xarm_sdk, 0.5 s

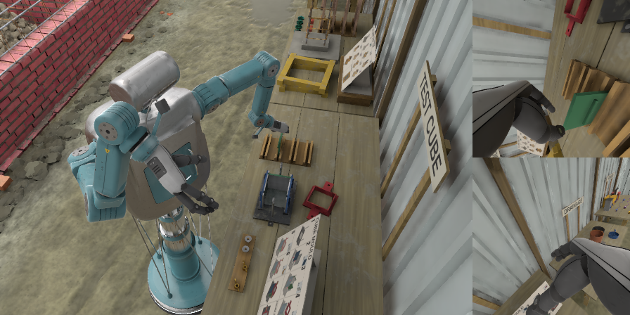R 514 -115 811, 24 72 -65, 85 -48 -22, 96, tips 15 -12 123, 21 106 124, 4 106 125. L 58 669 152, -35 53 -77, -83 -55 0, 18, tips 15 -23 124, 16 -70 126, 7 -43 75. Base. Camera 932 -387 1421, -52 44 -73, 67 74 -2
right.set_servo_cartesian([513.9, -114.7, 810.6, -161.7, -46.9, 46.9])
right.set_gripper_position(850)
right.move_thumb(15.0, -12.0, 123.1)
right.move_index(21.2, 105.6, 124.3)
right.move_middle(4.0, 106.3, 125.3)
left.set_servo_cartesian([58.5, 669.1, 152.1, 179.7, 39.4, -56.6])
left.set_gripper_position(162)
left.move_thumb(14.8, -23.3, 124.2)
left.move_index(15.5, -69.6, 125.5)
left.move_middle(6.7, -43.5, 74.6)
base.move(0.0, 0.0, 0.0)

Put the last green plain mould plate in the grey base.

right.set_servo_cartesian([514.0, -114.9, 810.6, -161.7, -46.9, 46.9])
left.set_servo_cartesian([55.6, 672.2, 144.1, 179.7, 39.9, -55.6])
left.move_thumb(15.0, -23.8, 124.9)
left.move_index(15.5, -69.7, 125.5)
left.move_middle(6.7, -43.5, 74.7)
